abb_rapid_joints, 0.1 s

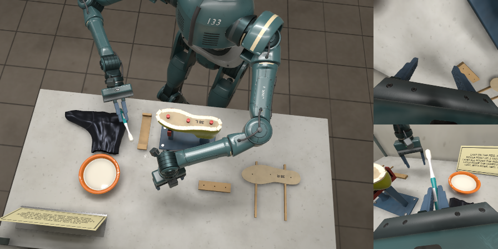R joints 44 50 -64 116 -135 26 9, 493 -61 188, 57 71 -41, 81 -58 12, 11. L joints 77 32 -86 71 -105 84 -80, 571 215 117, 6 7 -100, -87 50 -1, 85. Torso joints 446. Base. Camera 766 376 1346, -32 -18 -93, -59 81 4
T_ROB_R: MoveAbsJ [43.5,50.4,-63.8,116.0,-135.2,26.4,8.9], vmax, fine, tool0;
T_ROB_R: g_MoveTo 11.5;
T_ROB_L: MoveAbsJ [77.0,31.7,-86.1,71.2,-104.8,83.7,-79.8], vmax, fine, tool0;
T_ROB_L: g_MoveTo 85.4;
Set_torso [446.2];
Set_base [0.0,0.0,0.0];

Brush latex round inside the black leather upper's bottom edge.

T_ROB_R: MoveAbsJ [43.5,50.4,-63.8,116.0,-135.1,26.2,8.8], vmax, fine, tool0;
T_ROB_R: g_MoveTo 0.0;
T_ROB_L: MoveAbsJ [77.0,31.6,-86.2,71.2,-104.8,83.8,-79.7], vmax, fine, tool0;
Set_base [0.0,0.0,0.4];
